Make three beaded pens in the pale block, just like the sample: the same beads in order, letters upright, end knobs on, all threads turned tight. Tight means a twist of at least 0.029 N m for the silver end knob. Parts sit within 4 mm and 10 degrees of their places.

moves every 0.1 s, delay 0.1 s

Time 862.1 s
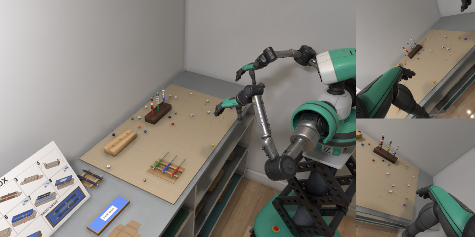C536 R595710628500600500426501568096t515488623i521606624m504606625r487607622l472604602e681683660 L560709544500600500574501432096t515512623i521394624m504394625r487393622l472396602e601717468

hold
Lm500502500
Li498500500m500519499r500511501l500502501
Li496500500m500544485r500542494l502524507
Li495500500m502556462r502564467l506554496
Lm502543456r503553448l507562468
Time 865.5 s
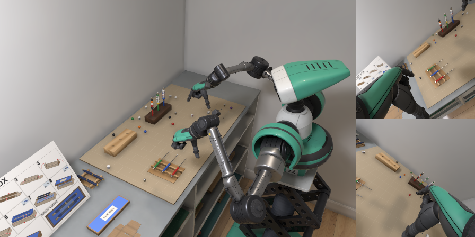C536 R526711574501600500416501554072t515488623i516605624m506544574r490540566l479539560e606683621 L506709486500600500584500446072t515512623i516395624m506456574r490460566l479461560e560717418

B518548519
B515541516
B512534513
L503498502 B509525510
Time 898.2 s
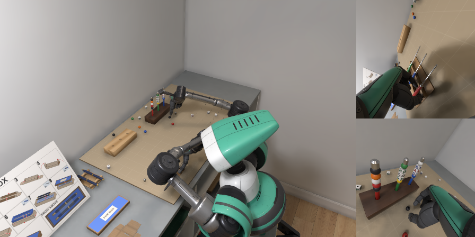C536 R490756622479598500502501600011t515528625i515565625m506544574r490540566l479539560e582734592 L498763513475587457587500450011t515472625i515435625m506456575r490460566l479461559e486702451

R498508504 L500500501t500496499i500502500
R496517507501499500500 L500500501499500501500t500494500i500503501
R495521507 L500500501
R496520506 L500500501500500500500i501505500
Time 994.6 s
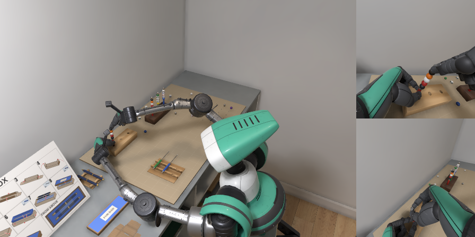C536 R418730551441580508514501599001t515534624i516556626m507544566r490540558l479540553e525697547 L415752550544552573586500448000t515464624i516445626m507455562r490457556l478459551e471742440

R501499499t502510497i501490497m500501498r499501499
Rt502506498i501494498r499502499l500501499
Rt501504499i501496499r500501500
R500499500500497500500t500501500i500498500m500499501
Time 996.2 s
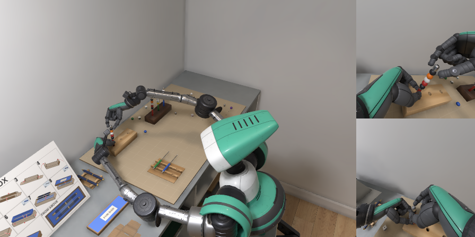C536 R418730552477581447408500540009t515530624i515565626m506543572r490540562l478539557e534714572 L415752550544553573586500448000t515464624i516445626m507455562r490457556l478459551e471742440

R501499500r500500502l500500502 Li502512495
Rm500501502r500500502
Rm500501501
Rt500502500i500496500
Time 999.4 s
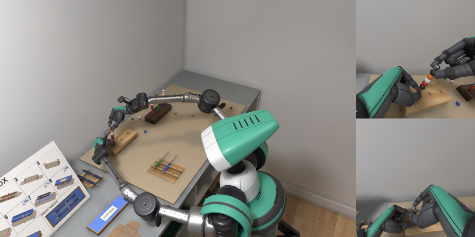C536 R418730552457582461434501575009t514530624i515562626m507544566r491540559l478540554e538704570 L415752550544553573586500448000t515464624i516445626m507455562r490457556l478459551e471742440

R496500504499464501500m500499504r499499503l500500503
R498500502499474501500t501500500m500499504r500499503
R500501500499487501500m500500502r500500502l500500502
Rm500500502r500500502 Lt502487496i503514495
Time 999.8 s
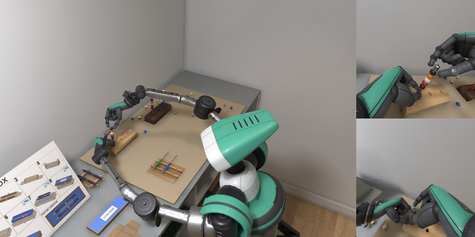C536 R417730552478581446408500538008t515530624i515564626m507542571r490539563l478540557e534714572 L415752550544553573586500448000t515464624i516445626m507455562r490457556l478459551e471742440

R500499500m500500502r500500502 Lt502484494i503516493
Rr500500502 Lt502488496i502512495
Rm500501502r500501502l501499502
Rt500504500i501494500
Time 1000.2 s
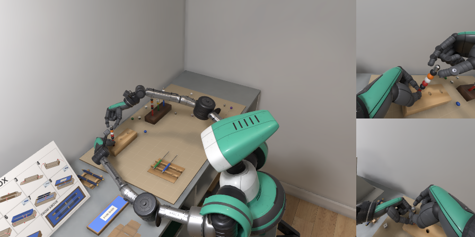C536 R417730552478581445407500537008t515530624i515564626m507542573r490540565l478540558e533715571 L415752550544553573586500448000t516464624i517445626m507455562r490457556l478459551e471742440

R500498501501501500500 Lt501489496
R500497501501502500500i501494500
R500498500500502500500t500504500i501494500
R501499500500508500500t500499500i501494500
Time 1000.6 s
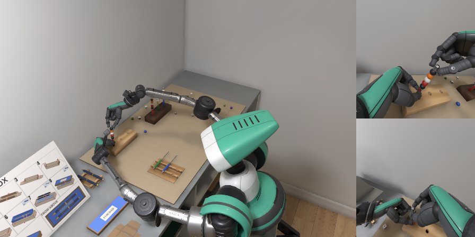C536 R417730553477581446408500539003t515533624i516558626m507543574r490540566l479540560e533715571 L415752550544553573586500448000t516464624i517445626m507455562r490457556l478459551e471742440

R503499499500519500500t500501500i500497499
R504499497500529500500t501506498i501494497m500500499r500500499l500500499e515477502 L501499500
R504500496500536500500t501512497i501491496m500500497r500500497l500500497e510471493
R503500496500540500500t501513496i501490496e500471483
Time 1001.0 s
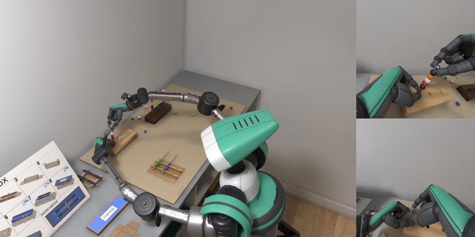C536 R418730553462581456425500566002t515533624i516556625m507543574r490540566l479540559e538709573 L415752550544553573585500448000t515464624i517446626m507455562r490457556l478459551e471742440

R502500496500541500500m500500497r500500497e490475474
R502499495500542500500i502489496m500500497r500500497l501501498e481479465
R501500495500543500500t502511497m500500497l501501498e473486457
R500499495501540500500m500500497r500500497l501501498
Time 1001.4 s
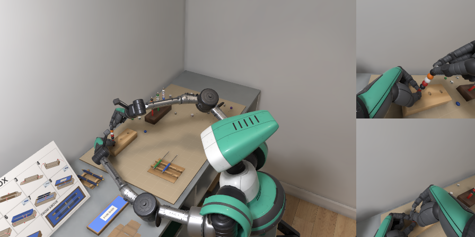C536 R418730552443581486477501597000t514534624i516556625m507544570r490540562l479540556e535699563 L415752550544553573586500448000t515464624i517446626m507455562r490457556l478459551e471742440

R500499496501533499500m500500497r500500497l500500498
R501501496500522499500
R501500498500510500500m500500497r500501497l500500498
R501500500500503500500
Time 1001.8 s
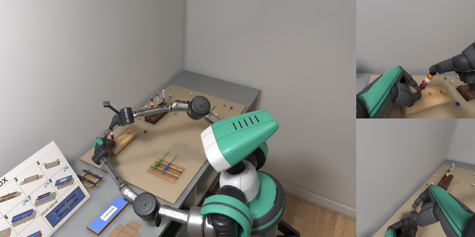C536 R418730552442581511518500598000t514534624i516556625m507544566r490540559l479540554e523698546 L415752550544552573585500448000t516464624i517445626m507455562r490457556l478459551e471742440

hold
Rm500501498r499501499l500501498
R500499499500498500500t502506498i501495498m500500499l500500499
R500499500500495500500t499500500i500499500m500500501r500500501l500500501
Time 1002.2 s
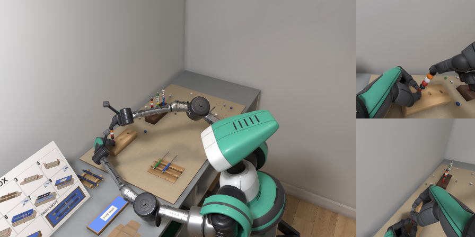C536 R418730552442581511519500598001t515534624i516556625m507544564r490541557l478541552e523699545 L415752550544553573586500448000t515464624i517445626m507455562r490457556l478459551e471742440

R501500502500486500500t500499500i500501500r501499501
R501500503500472499500t500498500i500501500e525495535
R500500505500460499500t500498500i500502500
R499500505499452500500t500497500i500503500
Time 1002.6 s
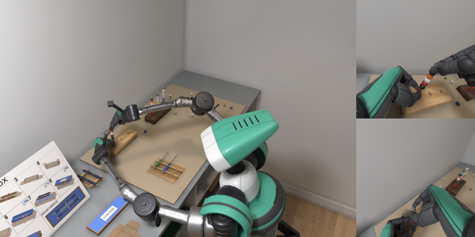C536 R418730552442581498496500600003t515532624i516558626m507544565r491541558l478541553e528697554 L415752550544552573586500448000t515464624i517445626m507455562r490457556l478459551e471742440

R498500505499451500500t500496500i499504500e525521542
R498500505500455500500t500498500i499505500m500500502r500499502l500499502e514525529
R498498504500458501500r499499504l500499504e502527518
R497499503500462501500m500498504
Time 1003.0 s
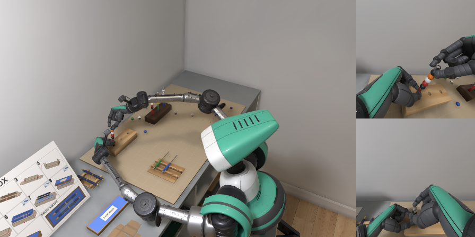C536 R418730552457582461434501575009t514529624i516561626m507544566r491540558l478541553e538705571 L415752550544553573586500448000t515464624i517445626m507455562r490457556l478459551e471742440

R497499503499468501500m500498504l501499504
R498501501499480501500m499498504r500500502
Rm499500502r500500502l501499502
Rm500500502r500500502
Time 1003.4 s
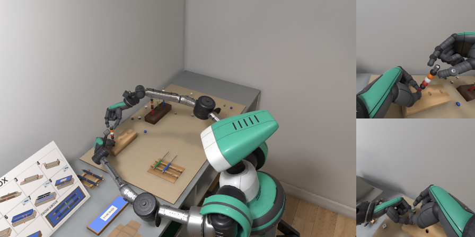C536 R417730553478581446407500537009t514529624i515564626m506542571r490540563l479539558e533714571 L415752550544553573586500448000t515464624i517445626m507455562r490457556l478459551e471742440

R501499500m500501502r500500502l500500501
Rt500503500i500496500m500502503r500501502
R501499500t501505500i501494500
R502498499500501500500i501494500 Lt503489497
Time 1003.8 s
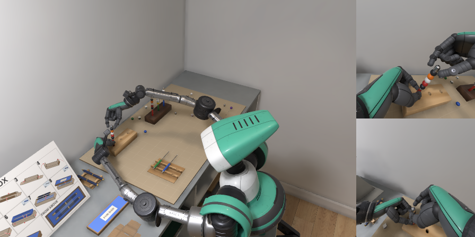C536 R417730553478581446407500537007t514530624i515562626m506543573r490540565l479539559e533715571 L415752550544553573586500448000t515464624i517445626m507455562r490457556l478459551e471742440

Rt500504500i500494500
R501499500500501500500t500504500i500494500
R500499500500502500500t500501500i500497499
R500499499500504500500t501506498i501493497m500500498r500500499l500500499
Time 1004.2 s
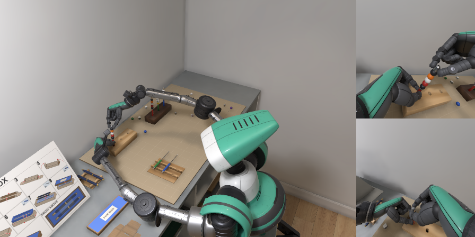C536 R418730553477581446408500539002t515533625i516557627m506544574r490540566l479539559e534714572 L415752550544553573586500448000t516464624i517445626m507455562r490457556l478459551e471742440

R502499498500513500500t501510496i502490495m500500497r500500497l501500497
R503499498500524500500t502512496i502489496m500500497
R504499498500532500500i502489496m500500497r500500497e514473497
R504499496500537500500m500500497r500500497l501500497
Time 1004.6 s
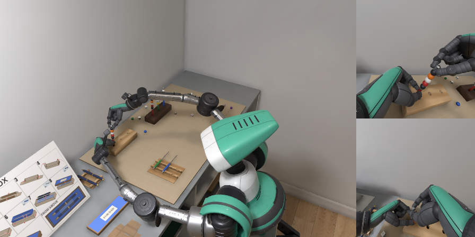C536 R418730552464581453421500561000t515535624i516556625m506544572r490540563l479539557e537711573 L415752550544553573585500448000t516464624i517446625m507455562r490457556l478459551e471742440

R503499495500540500500m500500497
R502499496500542500500m500500497r500500497
R502500496500543500500m500500497r500500497l500500498e476481460
R501500495501542500500e472487453
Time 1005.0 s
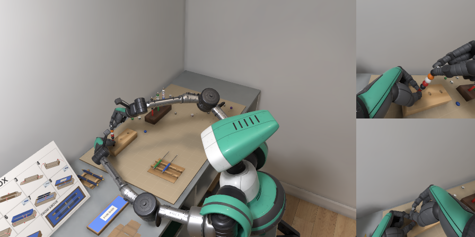C536 R418730552444581481469501595000t515535624i516556625m506544568r490540560l480539554e536699565 L415752550544553573585500448000t516464624i517446625m507455562r490457556l478459551e471742440

R501499496501536500500m500500497r500501498l500501498e469497455
R501499496500529499500e474504461
R501500497500517499500
Rm500501498r499501499l500501499 Lt501488496
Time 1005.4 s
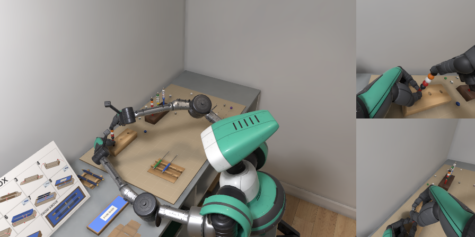C536 R418730552442581510517500599001t515535624i516556625m506544565r491541558l479540552e525697547 L415752550544553573585500448000t517464624i517446625m507455562r490457556l478459551e471742440

hold
hold
R500499500500497500500t501508498i501492497r500501499
R500499501500492500500t500503499i500497499r501500500
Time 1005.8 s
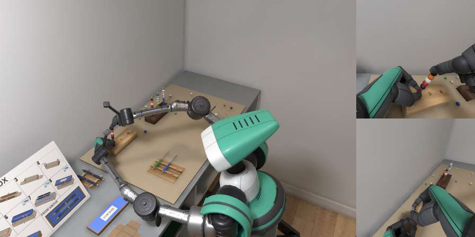C536 R418730552442581511518500598001t515535624i516556625m506545563r490541557l479541551e523697545 L415752550544553573586500448000t516464624i517446625m507455562r490457556l478459551e471742440

R501499503500479500500t500499500i500501500m500500501
R501499504500465500500t500499500i500501500r500499501
R500500505499455500500t500498500i500502500e534507550
R499500505499450499500t500498500i500502500e529516545
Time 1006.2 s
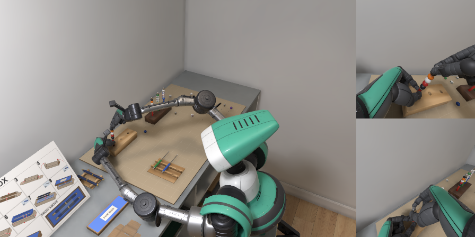C536 R418730552443581489480500598004t515533624i516558626m506545564r491541557l479541551e530697557 L415752550544553573586500448000t516464624i517446625m507455562r490457556l478459551e471742440

R498500504500452500500t500497500i500504500e519524536
R497499504500457501500t500499500m500499500l500500501
R497499504500461501500t500499500i499504500m500500502r500500503l500498502
R497499503499464501500i499503500m500497505l500499505
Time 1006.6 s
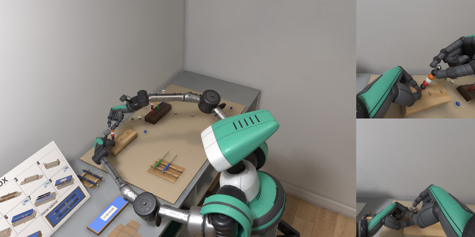C536 R418730552463582456423500564007t515531624i516561625m507545564r490541557l479541552e538706572 L415752550544553573586500448000t516464624i517446625m507455562r490457556l478459551e471742440

R498500502499473501500t500499500m500499504
R499500500499487501500r500501504l500500503
Rm500499504r500500504l500500502
hold
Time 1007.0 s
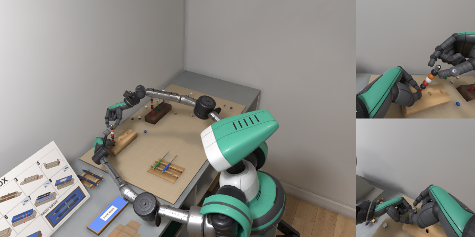C536 R418730552478581445407500537009t515530624i515564625m507544569r490541562l478540556e534714572 L415752550544553573586500448000t516464624i517446625m507455562r490457556l478459551e471742440

Rl500500502
Rm500500502r500500502
Rm500501502
R500501501l501500501
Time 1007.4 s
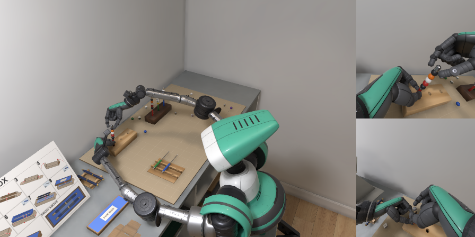C536 R418730552478581445407500537008t515530624i515564625m507542573r490541565l478539559e534714572 L415752550544553573586500448000t516464624i517446625m507455562r490457556l478459551e471742440

Rr500499501
hold
R500499500
hold
hold
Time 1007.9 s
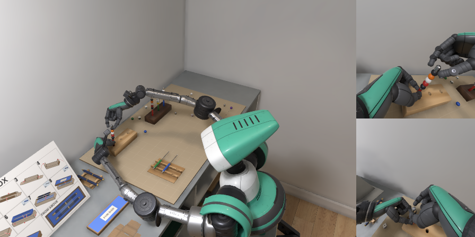C536 R418730553478581445407500537009t515530624i515564625m507543574r490540566l479539559e533715572 L415752550544553573586500448000t516464624i517446625m507455562r490457556l478459551e471742440

R501498500
R502497501
R502497502
hold
hold
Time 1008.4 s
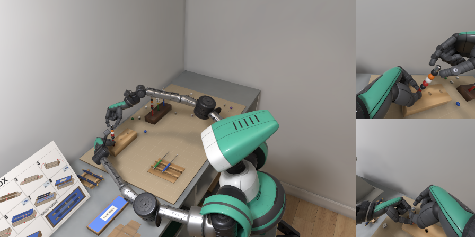C536 R418730553478581445407500537009t515530624i515564625m507543574r490540566l479539559e534714572 L415752550544553573586500448000t516464624i517446625m507455562r490457556l478459551e471742440

hold
hold
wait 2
R501499499
hold
